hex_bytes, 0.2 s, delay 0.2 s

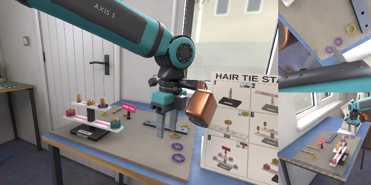R 89 206 394, -1 100 1, 72 0 70, 53. Camera 1059, 1 23 97, 100 -3 0

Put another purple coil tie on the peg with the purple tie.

7B081F87980080080084F
